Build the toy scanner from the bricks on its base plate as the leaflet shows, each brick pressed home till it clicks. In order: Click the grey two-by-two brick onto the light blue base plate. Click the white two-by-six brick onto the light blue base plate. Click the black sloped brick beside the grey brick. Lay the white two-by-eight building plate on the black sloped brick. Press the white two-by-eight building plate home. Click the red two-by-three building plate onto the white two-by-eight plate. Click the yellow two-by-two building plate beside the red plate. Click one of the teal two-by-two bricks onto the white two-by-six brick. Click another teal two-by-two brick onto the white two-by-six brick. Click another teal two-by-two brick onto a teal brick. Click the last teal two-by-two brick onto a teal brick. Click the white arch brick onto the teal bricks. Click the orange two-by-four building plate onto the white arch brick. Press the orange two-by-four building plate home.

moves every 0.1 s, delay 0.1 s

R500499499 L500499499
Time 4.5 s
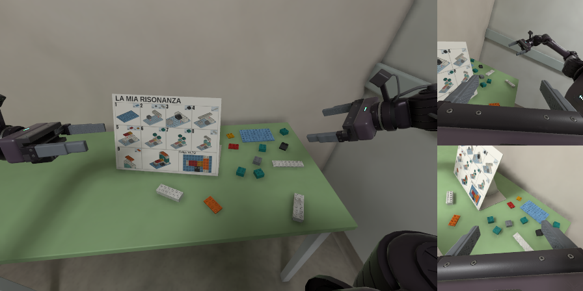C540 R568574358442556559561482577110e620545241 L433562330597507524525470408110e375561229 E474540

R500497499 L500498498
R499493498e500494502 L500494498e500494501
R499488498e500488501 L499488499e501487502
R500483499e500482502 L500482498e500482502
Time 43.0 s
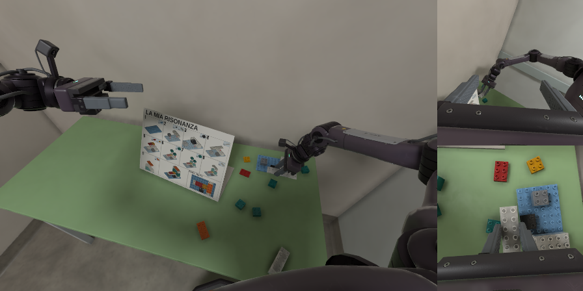C548 R563674372462592510528501596031e603569301 L453559341600507507508470405110e377558252 E484548

R493501544501497499500
R496508527
R499511510
R501508500
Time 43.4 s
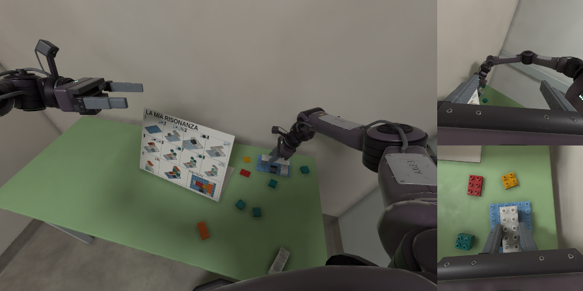C548 R561677385462592509525500597031e588574311 L453559341600507507508470405110e377558251 E484548

hold
hold
R500500498
hold
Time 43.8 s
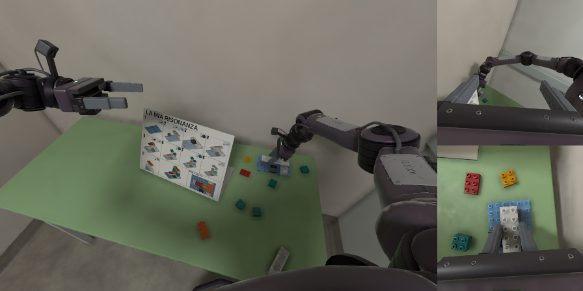C548 R561678386462592510525500597031e587574312 L453559341600507507508470405110e377558251 E484548

R499502498
R499504497500501500500
R499503497
R499501497
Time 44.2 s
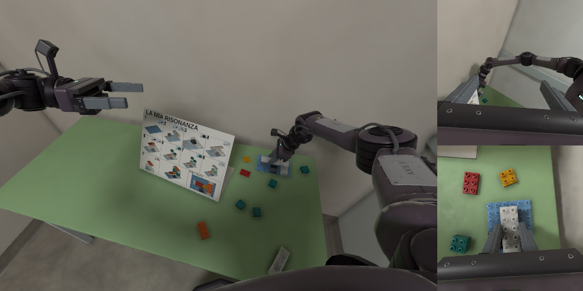C548 R561679385462592510526500597031e587575311 L453559341600507507508470405110e377558251 E484548

R499501498
R500502498
R500503498
R500505498
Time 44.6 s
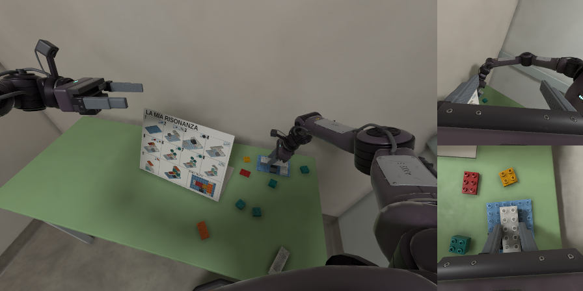C548 R561680385462592510526500597031e587576312 L453559341600507507508470405110e377558251 E484548

R499507498
R499508499500500499500
R499508499
hold
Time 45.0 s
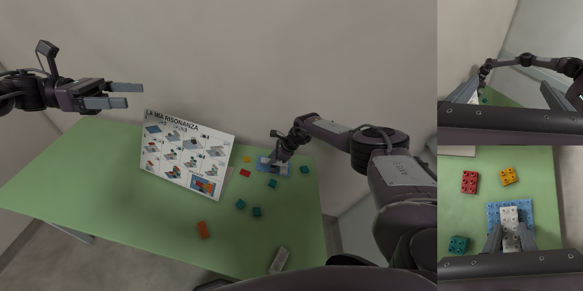C548 R561681386463592510526500597031e585577313 L453559342600507507508471405110e377559253 E484548

R500504498
R500502498
R500501498500500501500
hold
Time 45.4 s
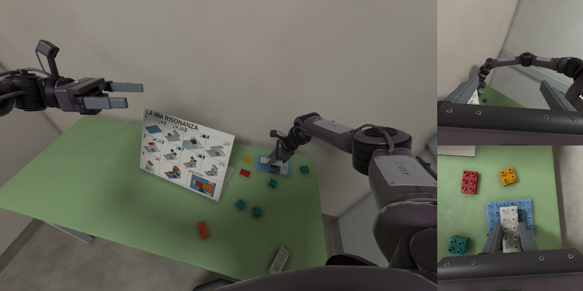C548 R561680386463592510526500597031e586576312 L453559342600507507508470405110e377558252 E484548

R500501498500500500500
hold
R500501498500500500510
R500501498500500500509
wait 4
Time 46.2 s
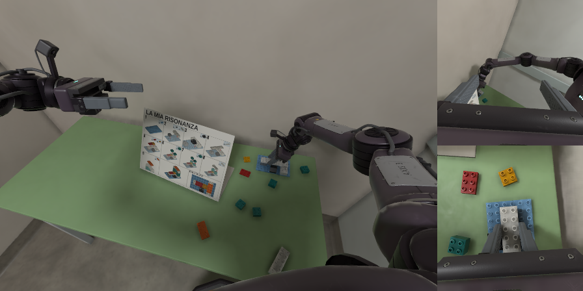C548 R561680386462592510526500597031e586576312 L453559341600507507508470405110e377558252 E484548

hold
hold
hold
R499495498
R499491498
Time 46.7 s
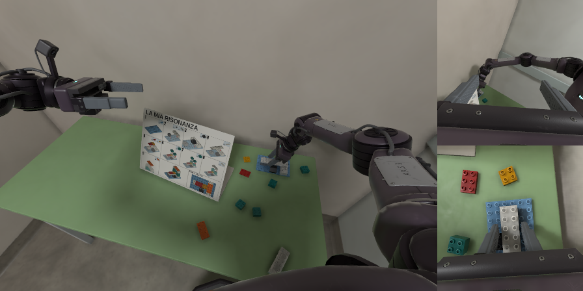C548 R561681385462592510526500597040e586576312 L453559341600507507508470405110e377558251 E484548

R500489499
R501490498500500500473
R502494497
R504498497
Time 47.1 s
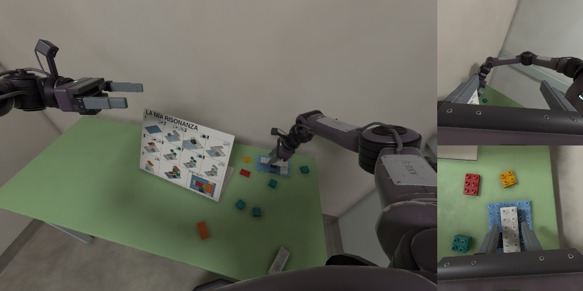C548 R561677385462592510526500597040e589574311 L453559341600507507508470405110e377558251 E484548

R509500496
R512500495
R510500495
R506500496500499500500
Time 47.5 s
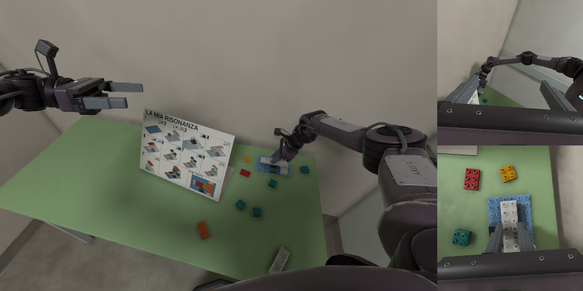C548 R565677384462592510526500597013e590574310 L453559341600507507508470405110e377558251 E484548

R503501497
R500502498
R499504498
R498508498
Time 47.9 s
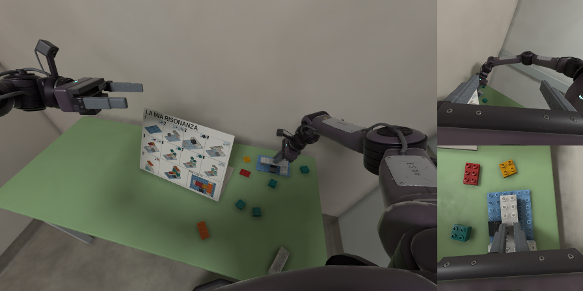C548 R567678384462592510525500597013e590574311 L453559341600507507508470405110e377558252 E484548

R498512499
R497515499
R497515499
R497514499
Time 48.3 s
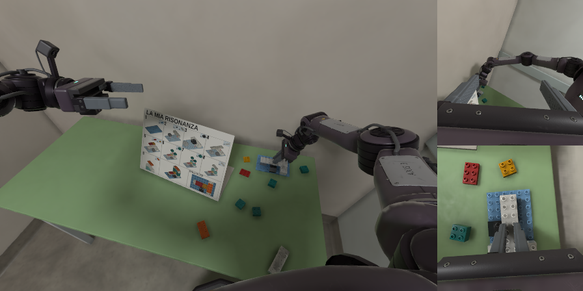C548 R567679386462592510525500597013e587576313 L453559342600507507508471405110e377559254 E484548

R498509498
R499503498
R499502498
hold
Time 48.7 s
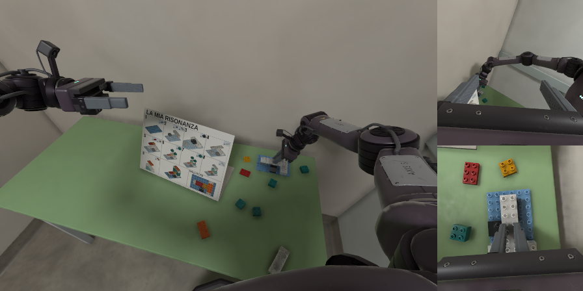C548 R567678384462592510525500597013e589575311 L452559342600507507508470405110e377558252 E484548

hold
hold
R499494497
R496486496500501500515
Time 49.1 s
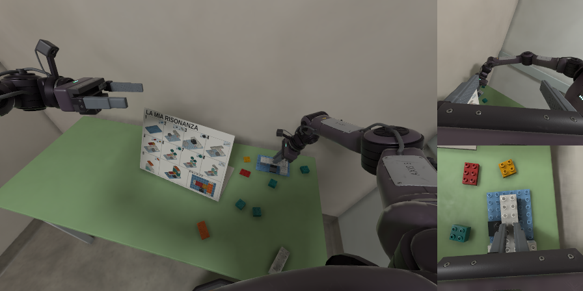C548 R567678384462592510525500597013e590574311 L453559341600507507508470405110e377558252 E484548

R482481490500504501500
R466481482500506501534
R455488477501508501500
R449497476501510502529
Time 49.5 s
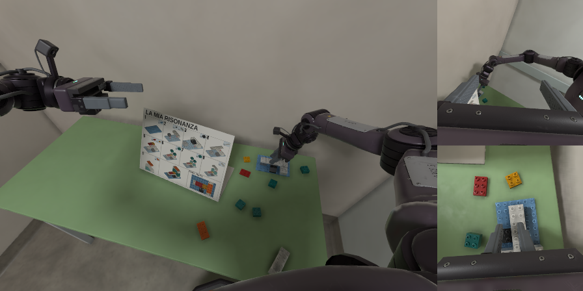C548 R559672380462592512530500595033e597571306 L453559341600507507508470405110e376558251 E484548

R449506478500509502500
R455512483500507502500
R470515491501504501500
R485514498
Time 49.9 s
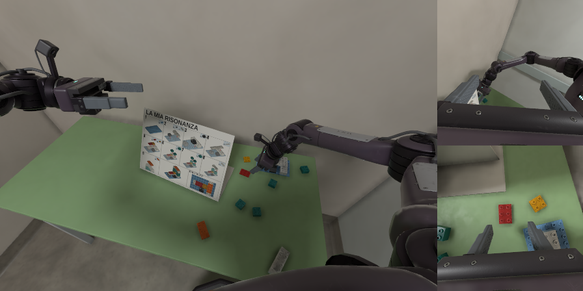C548 R536675371462591518543501590062e599575304 L453559341600507507508470405110e377558252 E484548

R495508500500501500500
hold
R501499499
hold
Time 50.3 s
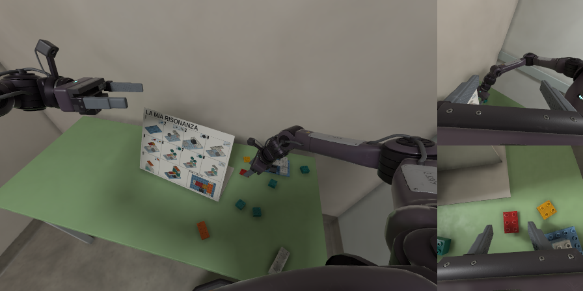C548 R534678371462591518544500590062e597576304 L453559341600507507508470405110e377558251 E484548

hold
hold
R501500499
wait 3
R498503500500500500493
R496508501500500500484
